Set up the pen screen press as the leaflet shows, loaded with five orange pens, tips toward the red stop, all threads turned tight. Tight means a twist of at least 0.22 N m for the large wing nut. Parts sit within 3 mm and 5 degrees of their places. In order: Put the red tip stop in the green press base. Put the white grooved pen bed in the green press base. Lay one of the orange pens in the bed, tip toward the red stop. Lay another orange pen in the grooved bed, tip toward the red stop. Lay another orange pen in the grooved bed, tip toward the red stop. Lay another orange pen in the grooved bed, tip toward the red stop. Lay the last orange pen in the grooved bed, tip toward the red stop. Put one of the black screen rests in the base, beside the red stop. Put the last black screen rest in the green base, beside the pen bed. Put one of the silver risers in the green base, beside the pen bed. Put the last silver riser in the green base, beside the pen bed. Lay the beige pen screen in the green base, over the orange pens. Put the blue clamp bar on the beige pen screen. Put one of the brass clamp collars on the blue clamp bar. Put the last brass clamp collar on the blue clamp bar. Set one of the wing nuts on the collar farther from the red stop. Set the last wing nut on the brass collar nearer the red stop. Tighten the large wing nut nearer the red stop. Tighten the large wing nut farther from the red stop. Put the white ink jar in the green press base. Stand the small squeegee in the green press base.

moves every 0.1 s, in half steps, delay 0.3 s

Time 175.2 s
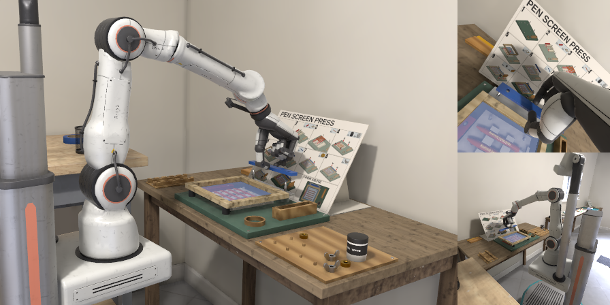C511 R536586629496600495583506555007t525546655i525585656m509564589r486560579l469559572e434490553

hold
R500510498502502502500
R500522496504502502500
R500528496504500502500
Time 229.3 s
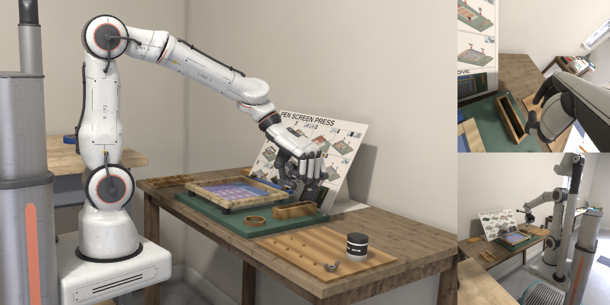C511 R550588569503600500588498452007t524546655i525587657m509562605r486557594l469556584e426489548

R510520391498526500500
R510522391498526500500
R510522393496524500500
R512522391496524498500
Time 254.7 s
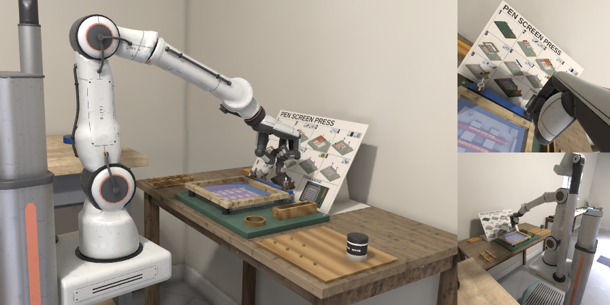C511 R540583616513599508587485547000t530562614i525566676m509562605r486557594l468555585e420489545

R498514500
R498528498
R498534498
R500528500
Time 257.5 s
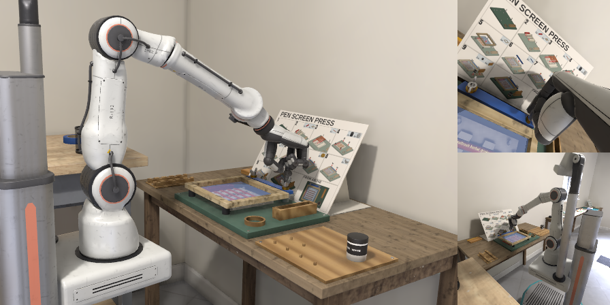C511 R547591619513599506587486546000t530562614i525566676m509562605r486557594l468555585e431489550

R472500470i499505502
R461500483
R460500501
R465500519i500499500
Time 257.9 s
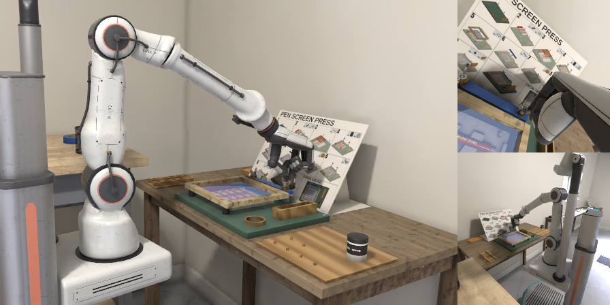C511 R549591611513599507587485546000t530562614i524568677m509562605r486557594l468555585e429489549

R476500532
R487500543i500498499
R507500542
R523498534i500498499
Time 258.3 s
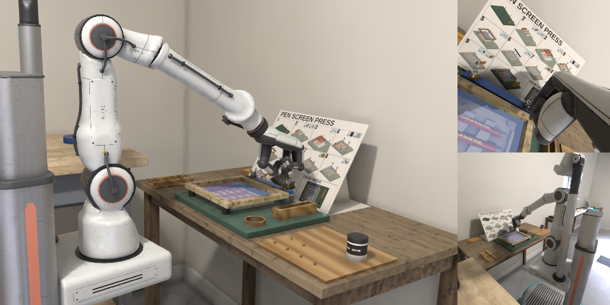C511 R542591611514599506587485546000t530563614i524571678m509562605r486557594l468555585e422489546

R536498519
R540500505
R537500487i499502501
R528498472
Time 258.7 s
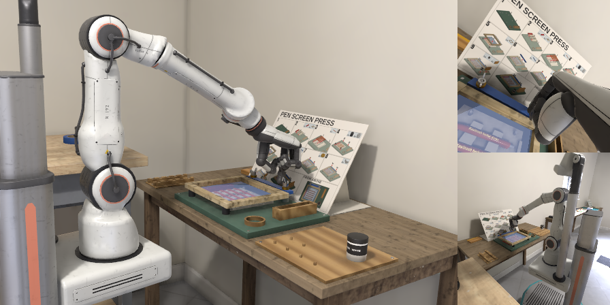C511 R543591619513599506587486546000t530563614i525566676m509562605r486557594l468555585e426489548

R513498461
R499498456
R481498461i500501500
R470500472
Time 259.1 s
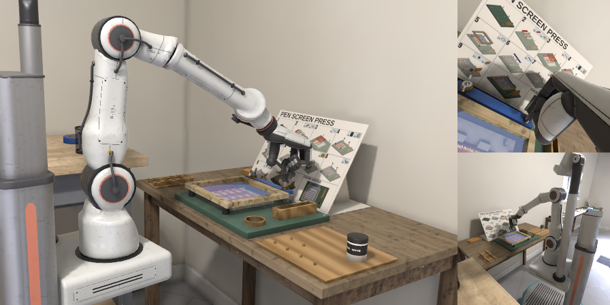C511 R550591617513599506587486547000t530563614i525565676m509562605r486557594l468555585e431490551

R461500487i500499500
R460500503
R465500521i501495498
R476500534i500498499
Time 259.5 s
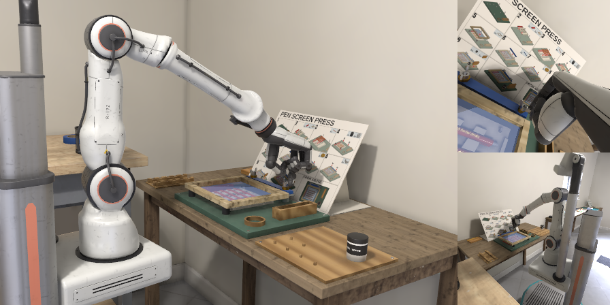C511 R547591610513599507587485546000t530563614i524570677m509562605r486557594l468555585e426489548

R493498541i500498499
R511498539i499504501
R526500530i499504501
R535500517i499504501
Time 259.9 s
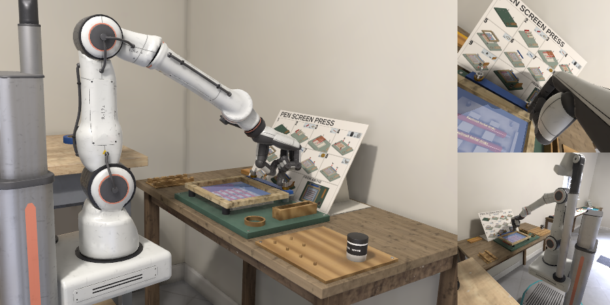C511 R540591613514599506587485546000t530563614i525567676m509562605r486557594l468555585e422489546

R540500499i499505502
R537498483
R526498470i501496499
R513498461i500498499
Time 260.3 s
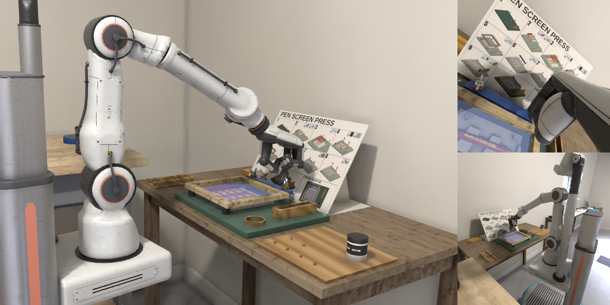C511 R545591620513599506587486546000t530563614i525567676m509562605r486557594l468555585e429489549

R495498458i500496498
R479498461i500496498
R464500475i500497499
R459500491i500496499
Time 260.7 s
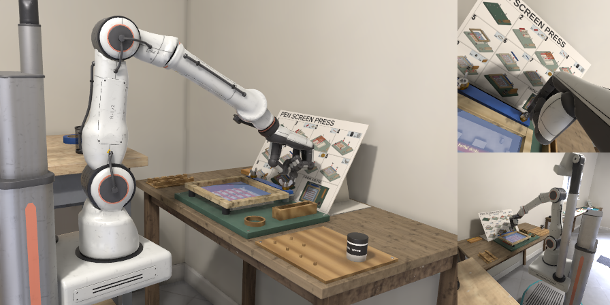C511 R551591615513599506587486546000t530563614i525567676m509562605r486557594l468555585e431489550

R461500509i502489496
R468500524i502491497
R483500535i502489495
R497498540
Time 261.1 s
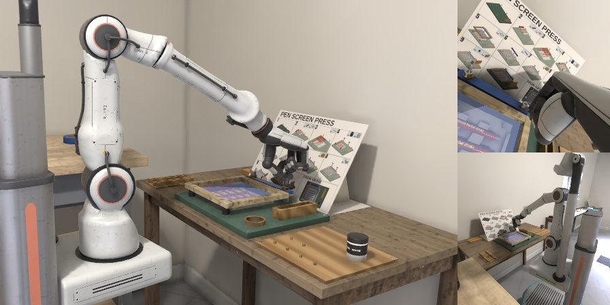C511 R545591610514599507587485546000t530563614i524568677m509562605r486557594l468555585e424489547

R515498537
R526500528i499507503
R533498514i498511505
R532498502i498511505
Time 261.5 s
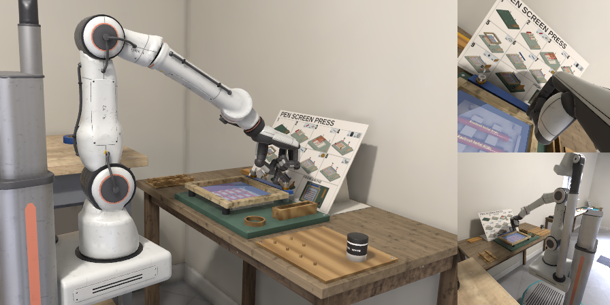C511 R541591616514599506587485546000t530563614i527555671m509562605r486557594l468555585e423489547

R529498490i499507503
R525498480
R516498473
R508498475
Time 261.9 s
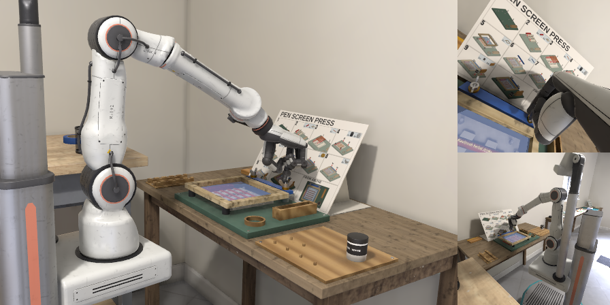C511 R546591620513599506587486546000t530563614i525563675m509562605r486557594l468555585e430489550

R503498484i500498499
R501498492
hold
Ri500499500
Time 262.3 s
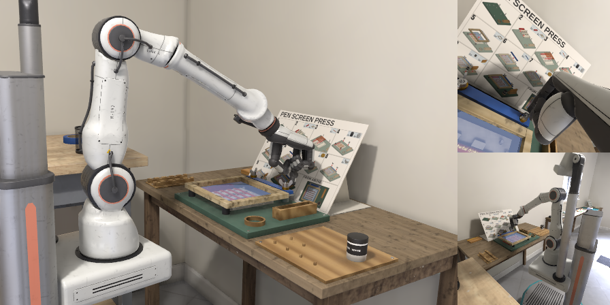C511 R551591616513599506587486546000t530563614i525568677m509562605r486557594l468555585e432490551

hold
R498498496i500498500
R493500488i499500500
R488500479
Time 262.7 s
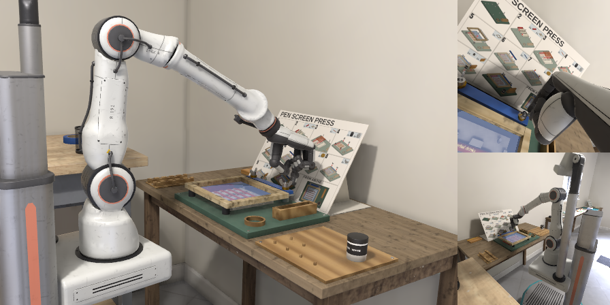C511 R551591615513599506587485546000t530563614i525567676m509562605r486557594l468555585e431490550

R482500475
R480500479
R487500489
Ri500498499
